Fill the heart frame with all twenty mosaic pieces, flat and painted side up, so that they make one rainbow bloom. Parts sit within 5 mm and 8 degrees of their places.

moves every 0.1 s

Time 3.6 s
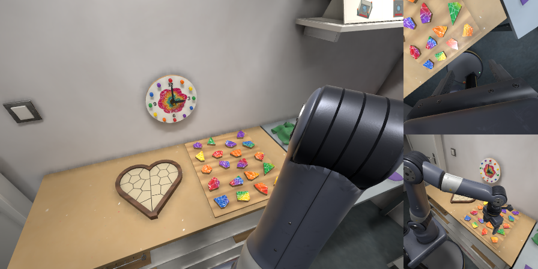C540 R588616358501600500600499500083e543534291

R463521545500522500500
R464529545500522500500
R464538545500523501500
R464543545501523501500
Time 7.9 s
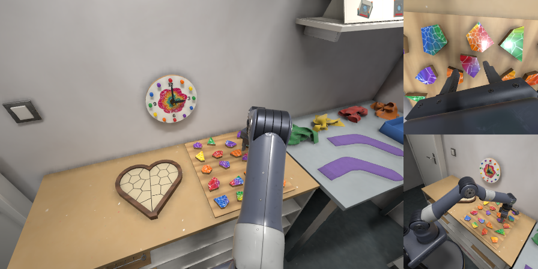C540 R562666418500600500564500423058e545571343

R500506499
R500508499
R500509499
R500509499
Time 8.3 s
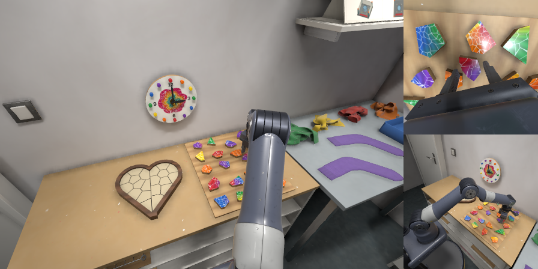C540 R562670418500600500564500423058e545573344

R500507499
R500504499
R500504499
R500504499500500500500
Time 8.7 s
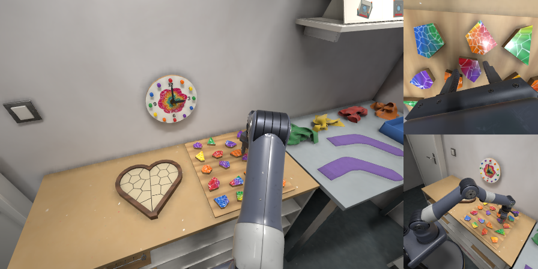C540 R562671418499600501564501423058e545573345

R500504499500500500460
R500504499500500499460
R500504499499500499460
R500502498499500499460
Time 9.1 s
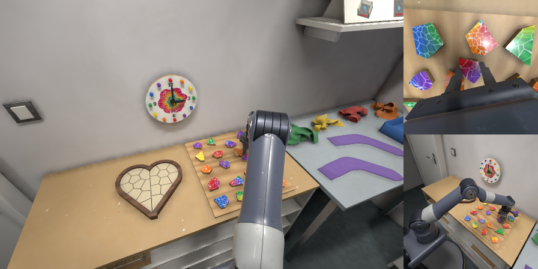C540 R562672418500600501564501423042e546574345

R500500499500500499490
R500500499500500500490
R500499499500500500490
R500497499
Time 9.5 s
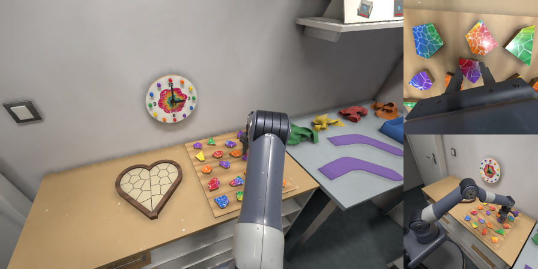C540 R562672418500600501564501423042e545573345

R500494499
R500489499
R500486499
R500486499
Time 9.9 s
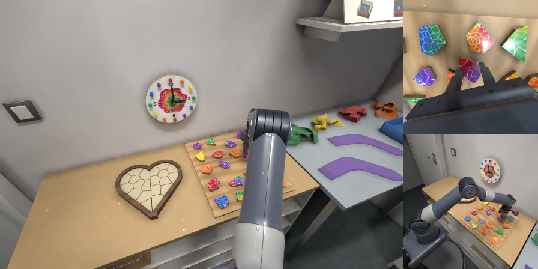C540 R562667418500600501564500423042e545572344

R500489499
R500492500
R500495500
hold
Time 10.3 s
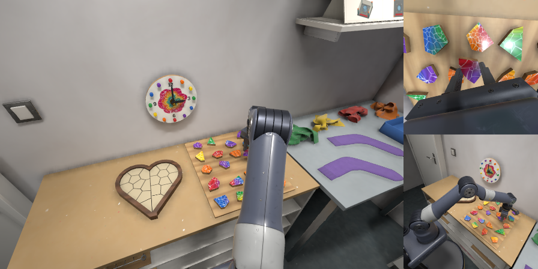C540 R562665418500600501564500423042e545570343

hold
hold
R495497498500501500500
R488495497
R476492495500502500500
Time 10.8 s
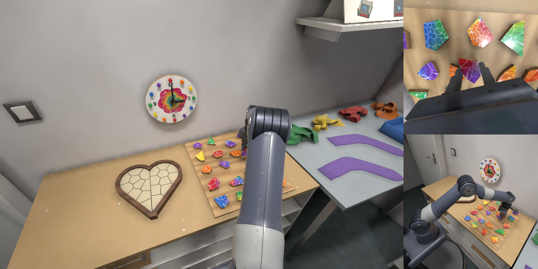C540 R558664417500600500563500422042e544569342

R463490492500504500500
R450491489500506500500
R441494487499506500500
R437497487500506500500
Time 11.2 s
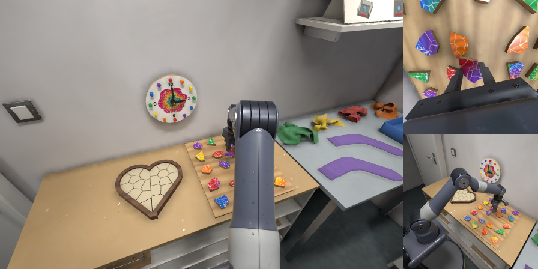C540 R535661412500600500556500417042e533563339

R435498487500507500500
R436499487500507501500
R436499487500507501500
R437499487500507500500
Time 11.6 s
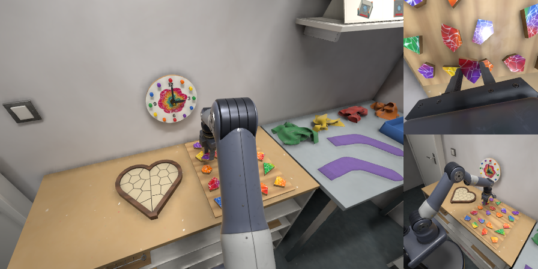C540 R510661408500600500548500412042e520559335

R435499487500507500500
R436499488500506500500
R437499488500506501500
R437500487500507501500
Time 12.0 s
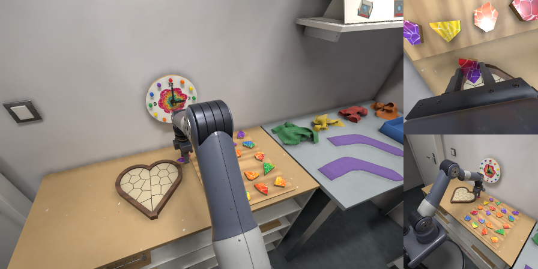C540 R481660402500600500539500408042e506560333

R437500488500507500500
R437499488500507500500
R437499487500507501500
R439499487500506501500
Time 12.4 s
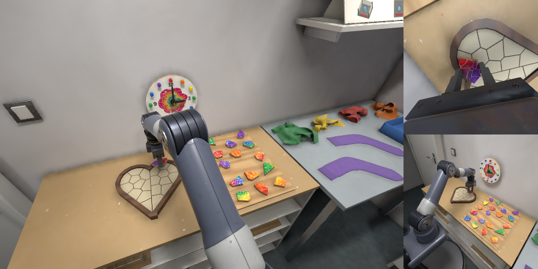C540 R453660396500600500529500404042e492566331

R443500489500506500500
R449500490501506500500
R456501491501505501500
R467502494500504501500
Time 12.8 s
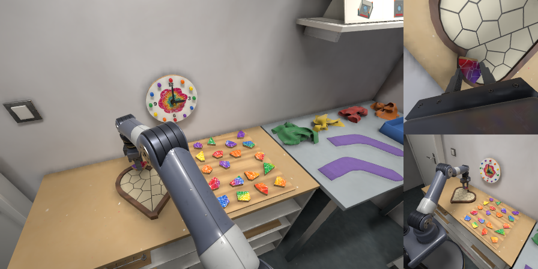C540 R428661391500600500520500402042e480574330

R476503495
R486502497500501501500
R494501498
R498500499
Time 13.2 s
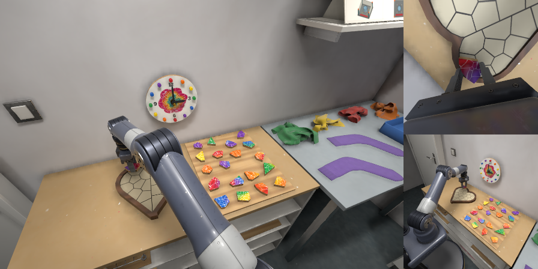C540 R422662390500600500518500402042e476579330

hold
hold
hold
hold
hold
R502498500
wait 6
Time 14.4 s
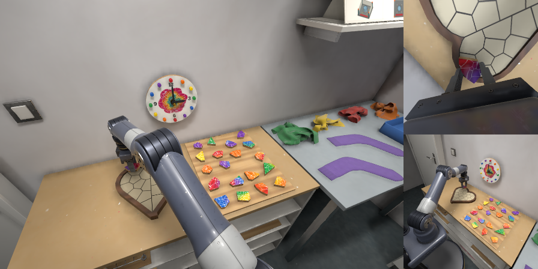C540 R422662390500600500518500402042e476579330

R501500500500501500500
R502500501
R503502501
R502504501
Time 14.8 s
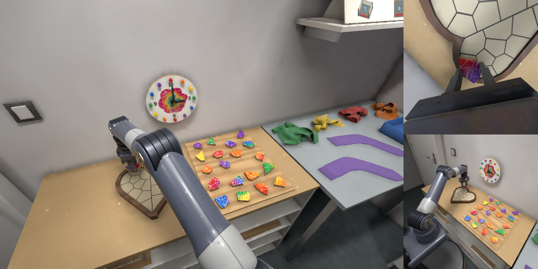C540 R422663391500600500517500401042e476579330

R502507500
R502508499
R501508499
R501508500
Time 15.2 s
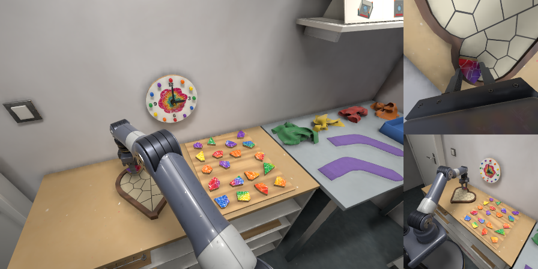C540 R423667391500600500517500401042e475581331

R501507500
R501504500
R501502501
R500501501
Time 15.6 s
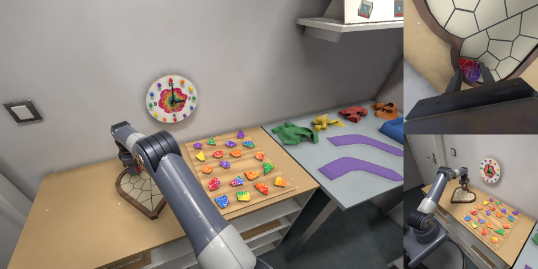C540 R422669392500600500517500401042e475582331

R501500501
hold
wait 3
R501500500501500499510
R501500500501500499507
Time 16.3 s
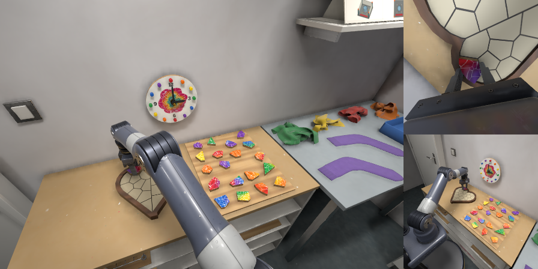C540 R422669392500600500517500401042e474583331

R501500500500500500500
hold
R501497499
R501495499
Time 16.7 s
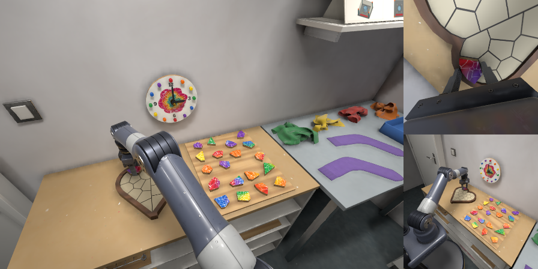C540 R422669392500600500517500401049e474583331

R502492499500499500500
R505487498500497501500
R512485495500490501513
R522487491500481501500
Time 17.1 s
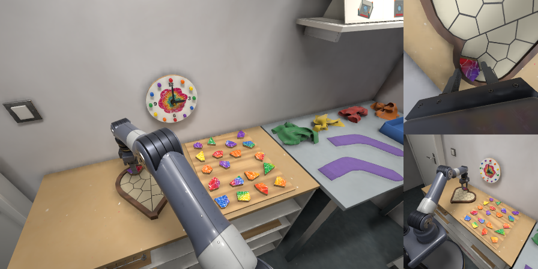C540 R425665391500600500524500403054e477578330

R532491488499472501500
R539495487499465501500
R543498487499460501500
R544498489498458501500
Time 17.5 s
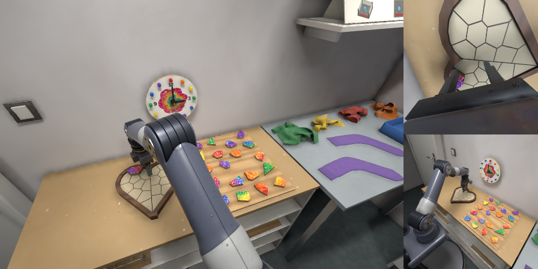C540 R440663386498600499568500427062e486565326

R544498492498457501500
R543499495498457501500
R540499498498458500500
R539499501498457500500
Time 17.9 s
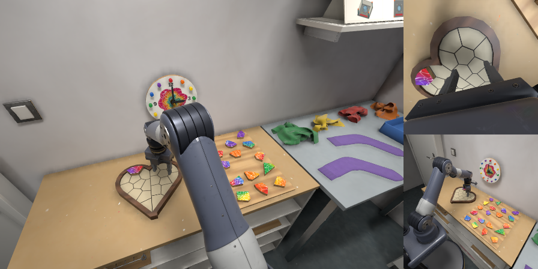C540 R459662384499600496599500483062e495558326

R538499504498457500500
R538499507498457500500
R536499510498457499500
R536499514499457499500
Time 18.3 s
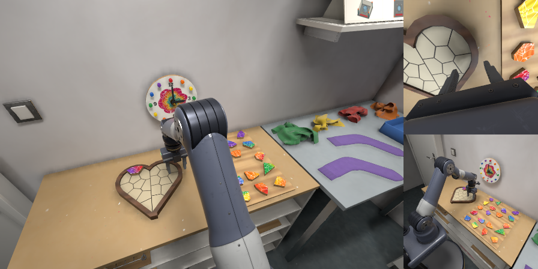C540 R475662387503600494588500547062e502556327

R535500517499457499500
R533500520499456499500
R531499523499457500500
R530499526500457500500
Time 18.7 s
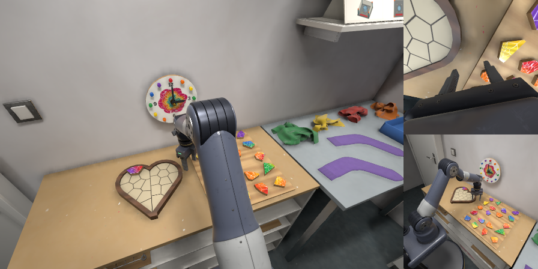C540 R488662395507600496548500588062e508558331

R529499530500457500500
R528499533500457500500
R527499537500456500500
R525500538501457500500
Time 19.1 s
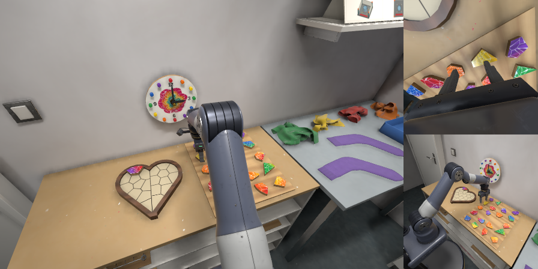C540 R502662411509600502477500597062e513564338

R524500540501458500500
R521499542500459500500
R518500540500462500500
R516502538500465500500
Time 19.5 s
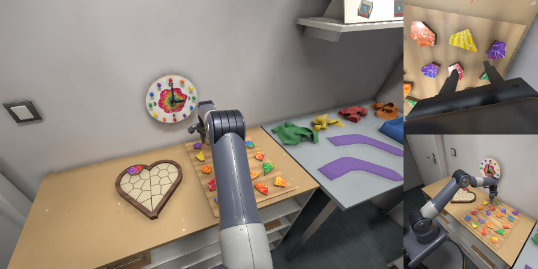C540 R510662427507600506430501571062e518575347

R513503532501471501500
R509505525501478501500
R506504516501486500500
R503503509500492500500
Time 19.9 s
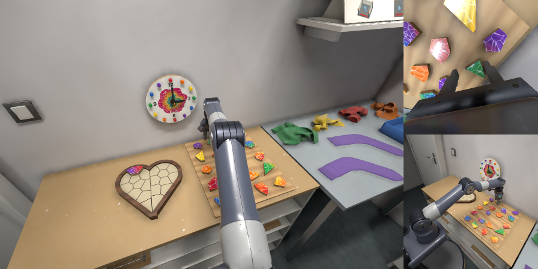C540 R515664441503600508407500537062e521588354

R502501504500496500500
R501500501
hold
hold
hold
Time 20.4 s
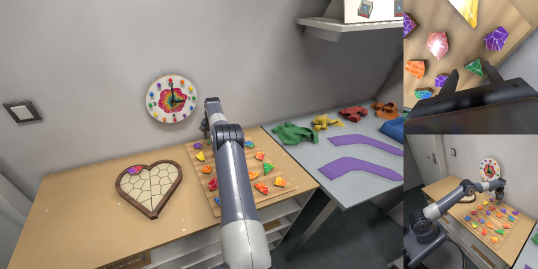C540 R515665442503600508406500533062e521591355

hold
hold
R499499499
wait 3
R500500499
R499502500500501500500
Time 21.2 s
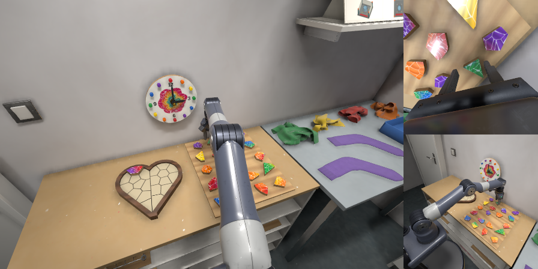C540 R515665442503600508406500534062e521591355

R499504500
R499507500501501500500
R500509499501501500500
R500510499500501500500
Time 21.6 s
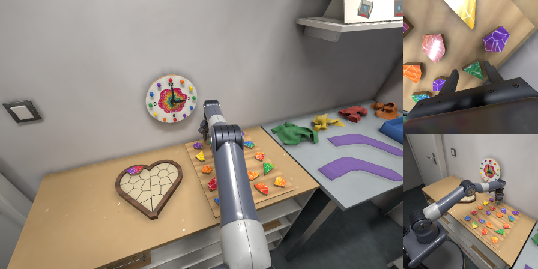C540 R515669442503600509406500535062e520592355

R500510499
R500508499
R500505499
hold
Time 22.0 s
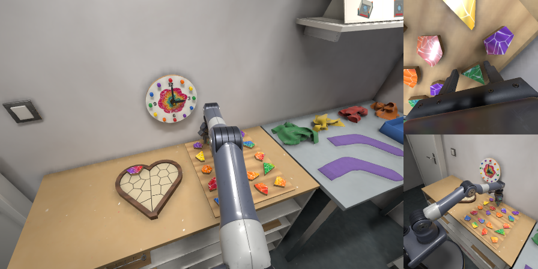C540 R515672442503600508407500536062e520594355

R501500499
R501499499500500500460
R500499499500500500460
R500499499500500500460
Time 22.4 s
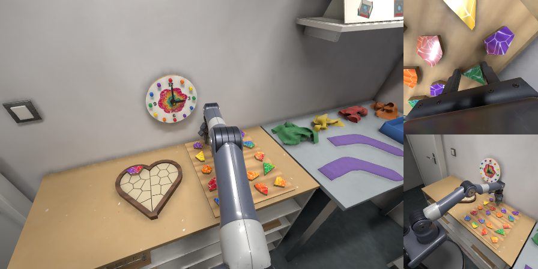C540 R515672442503600508407500536047e520594356

R500499499500500500460
R501499499500500500490
R500499499500500500490
R500499500500500500490
R500498500
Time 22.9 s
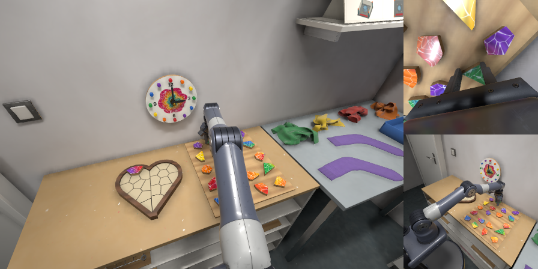C540 R515672442503600508407500536045e520595356

R501496499
R501491499
R500487499
R500485499
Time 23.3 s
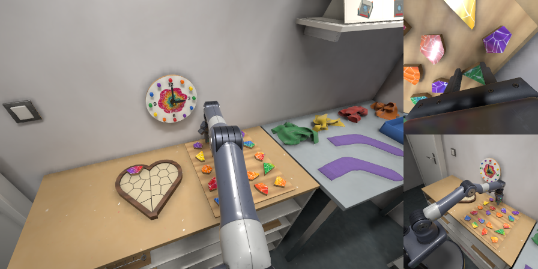C540 R515669442503600508407500536045e520593355

R500487499
R500491499
R500494500
hold
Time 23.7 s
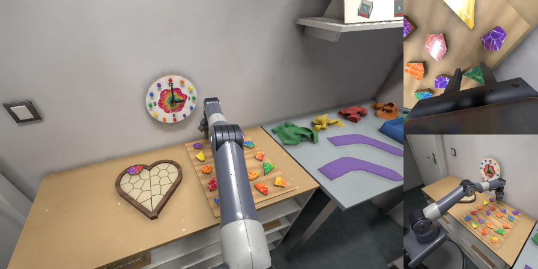C540 R515665442503600508407500536045e520592355

hold
hold
R498497495500502500500
R495494489500506500500
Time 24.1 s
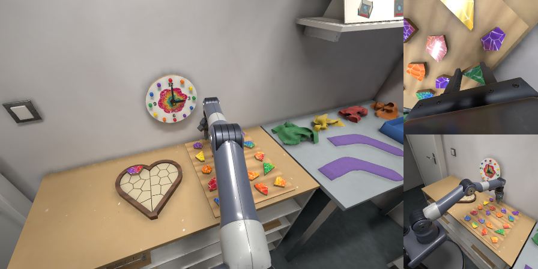C540 R514665442503600508407500537045e520591354

R488491477501514500500
R481490465500521500500
R474490456500528500500
R469494450500533500500
